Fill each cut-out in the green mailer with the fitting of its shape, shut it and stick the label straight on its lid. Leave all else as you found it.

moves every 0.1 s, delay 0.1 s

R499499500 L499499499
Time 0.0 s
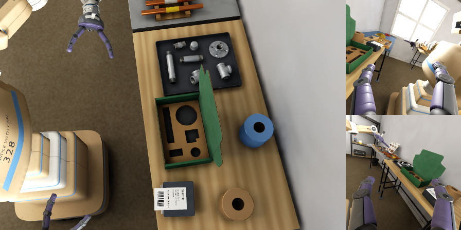C570 R420747259547507588585471457126t500426646i500574647e331752183 L426737393508507401410457490126t500575646i500426647e363735454

R499497500 L499497499
R499492500e503501503 L498491500e504495498
R498485499e503499504 L498484500e505488497
R498479499e504493504 L498479499e506483497
R499474500e506489502 L498475499e506480496
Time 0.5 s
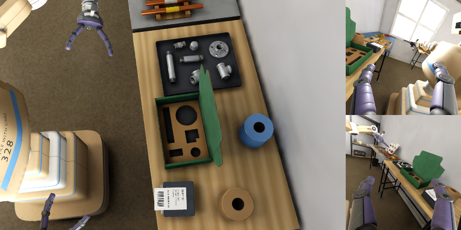C570 R420741258547507588585471457126t500426646i500574647e332751185 L426731393508507401410457490126t500575646i500426647e364731453

R499472500e506486501 L499473499e506478497
R499478500e503486501 L499478499e505480497
R499480500e503485501 L499479499e504480497
R499480499e503484501 L499479499e503480498
R499480499e502484501 L498480499e503480498
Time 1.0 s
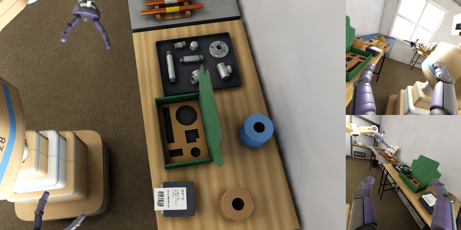C570 R420729259547507588585471457126t500426646i500574647e334743186 L426719393508507401410457490126t500575646i500426647e366720452

R499479500e503484501 L498479499e503479498
R499477500e503483501 L499477500e502477498
R499479499e503483501 L499479500e501478499
R499480499e502484501 L498480499e501479499
R499479500e503483501 L498479499e501478499
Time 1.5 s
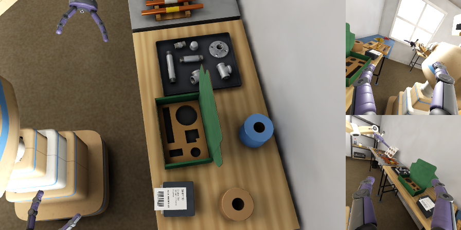C570 R420718259547507588585471457126t500426646i500574647e335735186 L426708393508507401410457490126t500575646i500426647e366709451

R499478500e503483501 L499478499e501477499
R499479500e503484502 L499479500e501478499
R499483499e502485503 L499483500e501480499
R499489499e501489503 L499489499e500484499
R499495500e501496502
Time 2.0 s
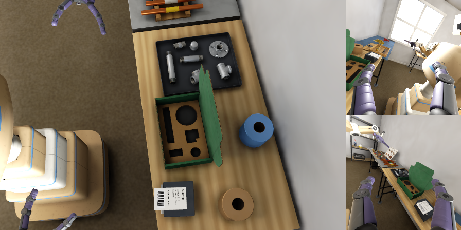C570 R420709258547507588585471457126t500426646i500574647e335727188 L426699393508507401410457490126t500575646i500426647e366698451

hold
hold
hold
hold
B501500499
B505502496
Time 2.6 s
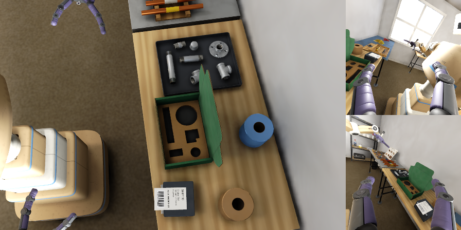C570 R420709259547507588585471457126t500426646i500574647e336727188 L426699393508507401410457490126t500575646i500426647e367697451

B512504491
B519506485
B526508480
B532510475
B537511471
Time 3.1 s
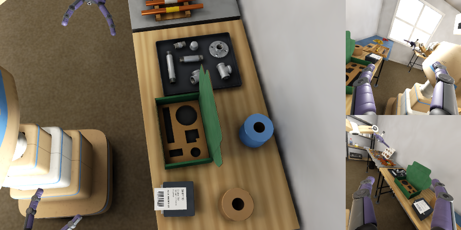C570 R426709258552507585583471452126t500426646i500574647e339727193 L439699392503507400410457494126t500575646i500426647e386697454

B542512467
B547513464
B549514462
B549514462
B549514461
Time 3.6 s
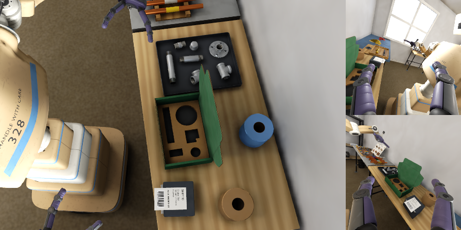C570 R441709256562507578576471442126t500426646i500574647e346727203 L472699387490507401410457506126t500575646i500426647e428697455

B548514462
B546514465
B542512468
B537511471
B531509475
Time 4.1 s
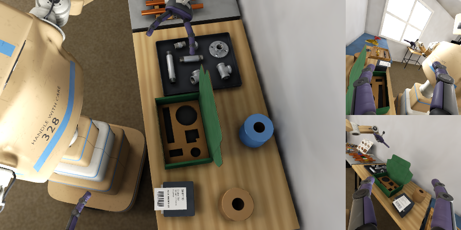C570 R456709252572507569568471432126t500426646i500574647e355727211 L504699378477507403411457518126t500575646i500426647e468697451

B524507481
B517505487
B510504492
hold
L497498500
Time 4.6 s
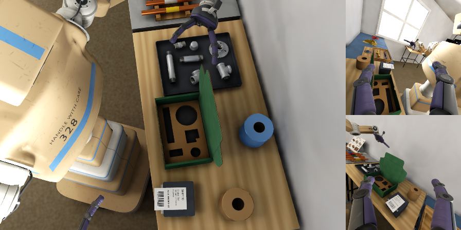C570 R462709249576507565564471429126t500426646i500574647e357727214 L517699373471507405413457523126t500575646i500426647e481698448

hold
hold
hold
hold
hold
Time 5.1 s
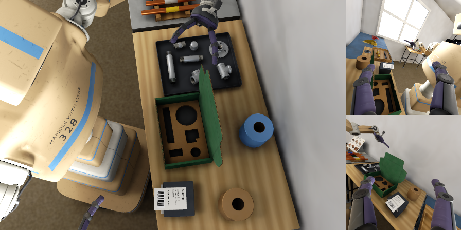C570 R462709249576507565564471429126t500426646i500574647e358727214 L516699373471507404413457523126t500575646i500426647e481697448

hold
L502507505501500500500t500491500i500510500
R499499500 L506515512502499500500t500488500i500512500e500484502
L510523519505496499500t500489500i500511500e494481509
L511529524509493498500t500492500i500511500e491484511
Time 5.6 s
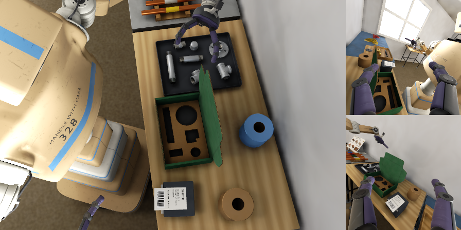C570 R462709249576507565564471429126t500426646i500574647e358727214 L519705377474510404412457520109t500563646i500437647e481692450

L512533527513491498500t500493500i500511500e489487510
L514536528515489498500i500511500e490492510
L514537528517487498500t500494500i500511500
L515538529518486498500t500494500i500511500
L514537529517487498500t500493500i500511500
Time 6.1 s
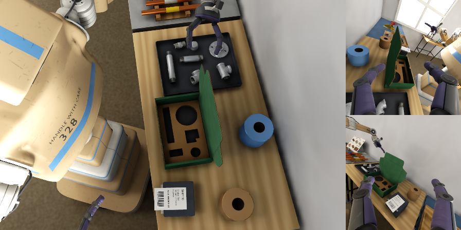C570 R462709249576507565564471429126t500426646i500574647e358727214 L528726393495537407409459489083t500553646i500453647e475689456

L515536529517487497500t500492500i500504500
L515537529518486497500t500492500i500505500
L515537528517485497500t500492500
L514536527516485497500t500497500i500501500
L515536527516486497500t500495499i500513498
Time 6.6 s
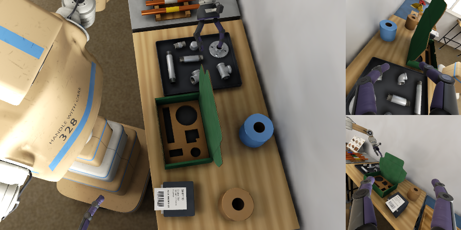C570 R462709249576507565564471429126t500426646i500574647e358727214 L537747409519563424415472456065t500542646i500461647e468691460

L515537528516485496500t500496500i500501500
L515537528516485496500t500489498i500515497
L515537528515486496500t500499500i500495500
L514536525513487497500
L513534524511489497500
